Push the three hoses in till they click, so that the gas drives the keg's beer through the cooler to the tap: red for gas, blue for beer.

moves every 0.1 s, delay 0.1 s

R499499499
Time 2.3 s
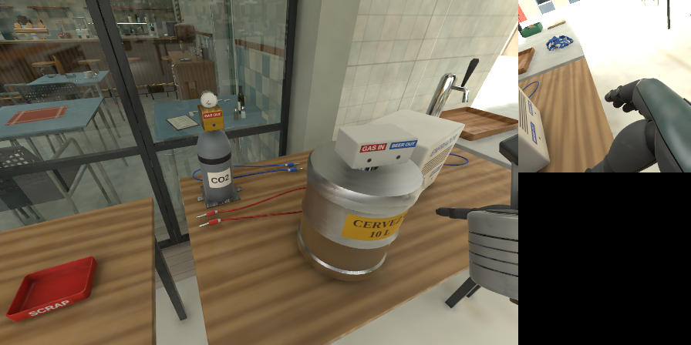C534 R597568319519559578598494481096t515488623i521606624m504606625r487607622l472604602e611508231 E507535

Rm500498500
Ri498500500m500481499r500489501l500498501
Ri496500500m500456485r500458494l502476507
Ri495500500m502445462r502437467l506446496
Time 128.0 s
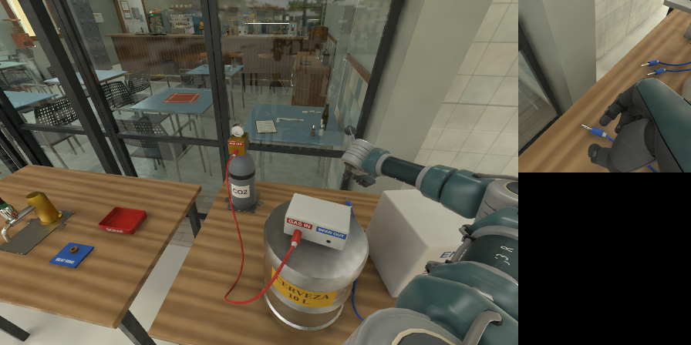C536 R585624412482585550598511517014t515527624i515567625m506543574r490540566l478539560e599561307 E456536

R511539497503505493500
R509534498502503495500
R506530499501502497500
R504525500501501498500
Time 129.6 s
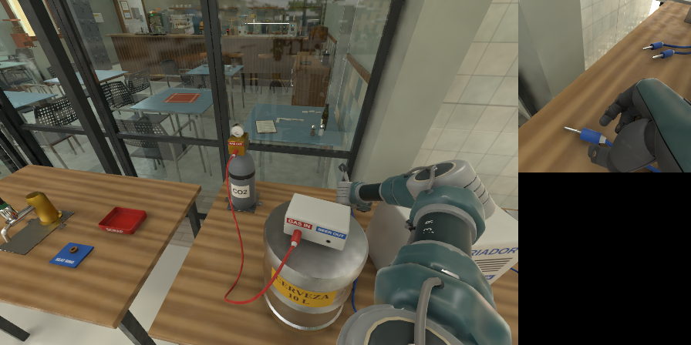C536 R595657417495584554599500510014t515527624i515567625m506543574r490540566l478539560e583563324 E456536

R501513503
R500510502
R499506500
hold
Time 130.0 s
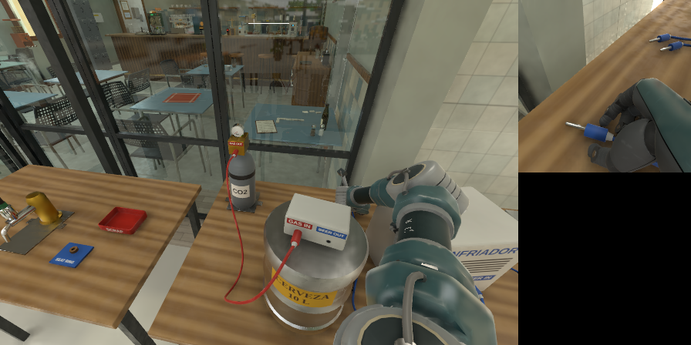C536 R596662419495584554599500510013t516527624i515567625m506543574r490540566l478539560e577567329 E456536

hold
Rt499503500i500498500
R500500499t499505500i500496500
hold
Rt499505500i500496500
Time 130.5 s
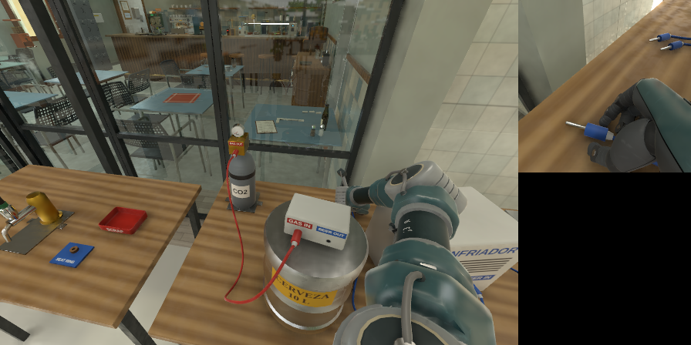C536 R596663419494584554599500510010t516529625i515565625m506543574r490540566l478539560e577567329 E456536

Rt498505500i500496500
Rt498505500i500495500
Rt498506499i500495500
Rt499507498i501495499
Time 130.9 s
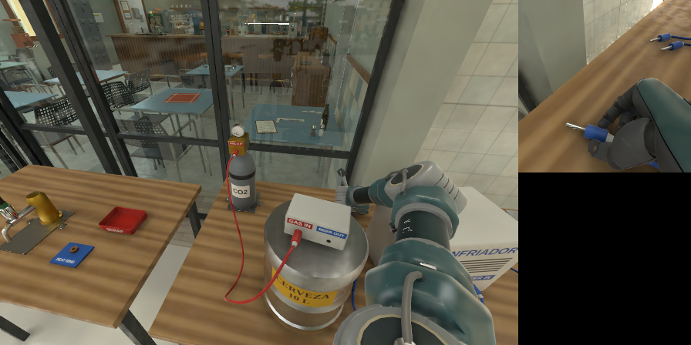C536 R596662419494584554599500510006t517532625i515561626m506543574r490540566l478539560e577567329 E456536

Rt500518494i503485494m500500497r500500498l501500498
Rt502527489i505476489r500500497
Rt502529487i505474487m500500497r500500497l501500497
Ri505474488m500500497r500500497
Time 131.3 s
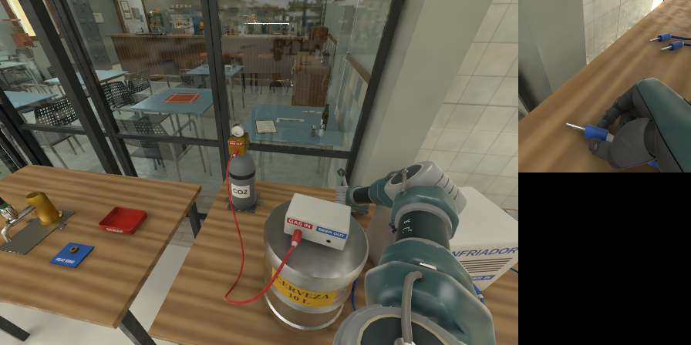C536 R596663419494584554599500510003t517534625i516560625m506544572r490540564l479539558e577567329 E456536

Rm500500497r500500497l500500498
Rm500500497r500500497l500500498
Rm500500497r500500497l500500498
hold
Rm500500497r500501497l500501498
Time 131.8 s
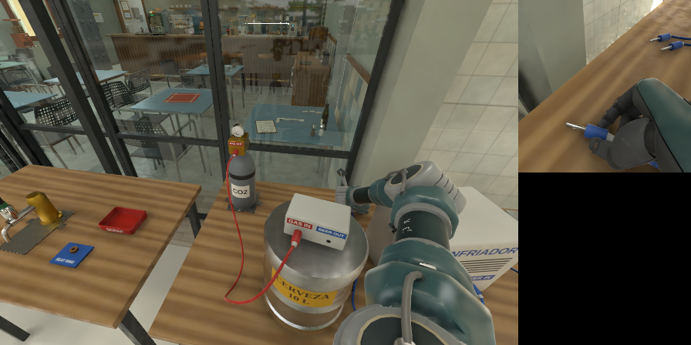C536 R596663419495584554599500510002t517534624i516560625m506544567r490540560l479539554e577567329 E456536

hold
R500498497m500500497l500501498
R500491495m500501498r499501499l500501498
R500483492t501525490i504476490m500501498r499501499
R501475489t500517494i502484494l500501499
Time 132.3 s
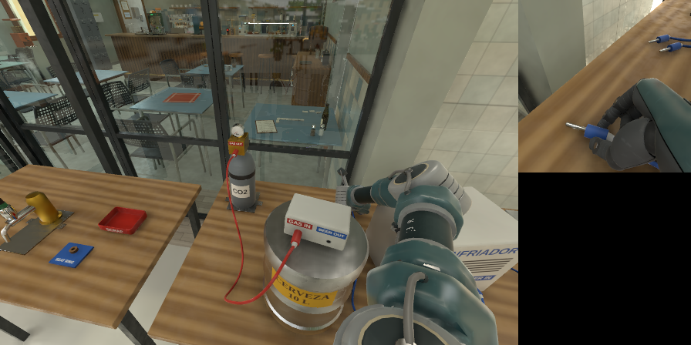C536 R596660418495584554599500510003t517535624i516560625m507545563r490541557l478541551e580565326 E456536

R501472488t500513496i502487496r500501499
R501475490
R500481493r500502499
R499490496
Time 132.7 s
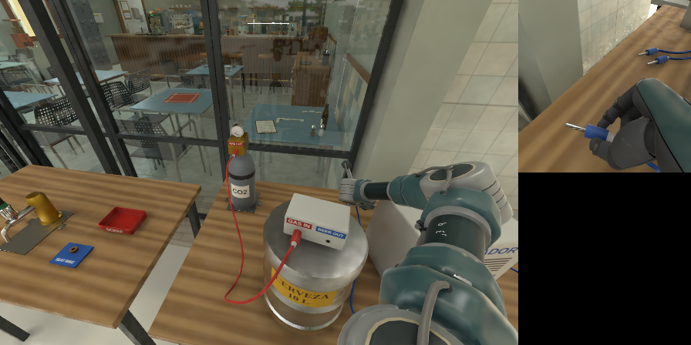C536 R596651415495584554600500510004t516534624i516560626m507545563r490542556l478542551e587562321 E456536

Rr500501500
R499499499
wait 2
R500499498
R500499497
R501499497
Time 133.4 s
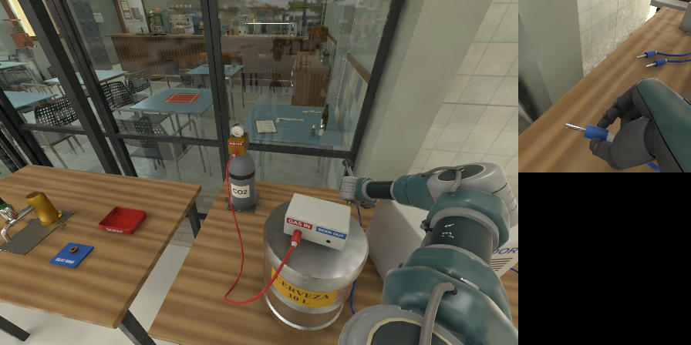C536 R596649414495584554599500510004t516534624i516560626m507545563r490543556l478542551e589561319 E456536

hold
hold
hold
R498487497500500501500
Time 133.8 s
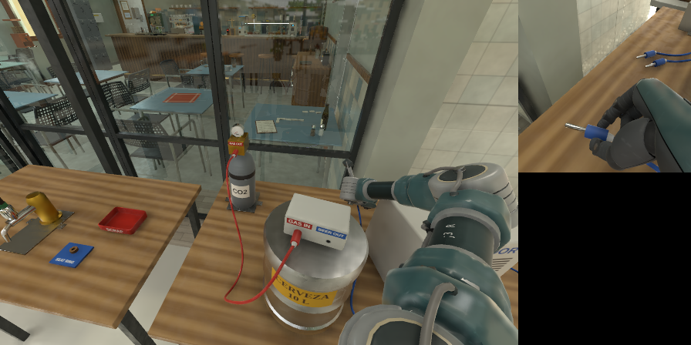C536 R596649414495584554599500510004t516534624i516560626m507545563r490543556l478542551e589561319 E456536

R497475495501501502500
R496462492502502503500
R494455491503502505500t502514496
R492449490504503506500t502515495i502485494
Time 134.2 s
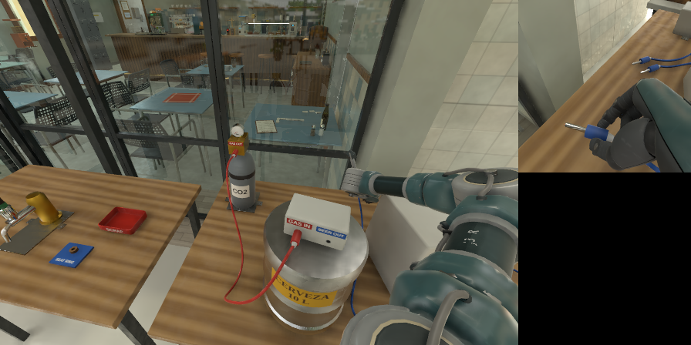C536 R595638412493583556600503508004t516534624i516560626m507545563r490543556l478542551e594560314 E456536

R490448489504503506500t502518494i502482493
R489447489505503507500t502521493i503480492
R490448488505503507500t502523491i504478491
R490448488505504507500t503526489i505475489e510503484
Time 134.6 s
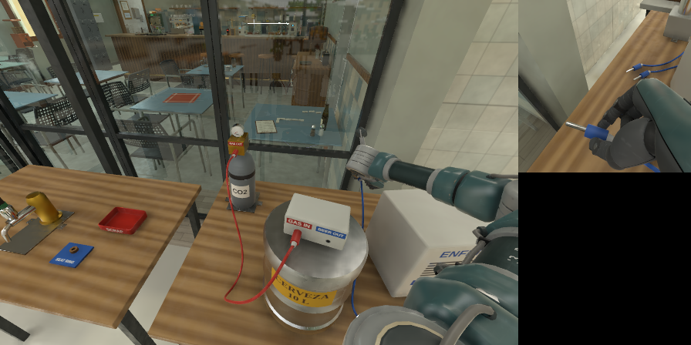C536 R591616408488578561599512504003t517534625i516560625m507545563r490543556l478542551e601557304 E456536

R490450489504504506500t503528488i505473487e508506488
R490455490504504506500
R491461491504503505500
R493467492503502504500
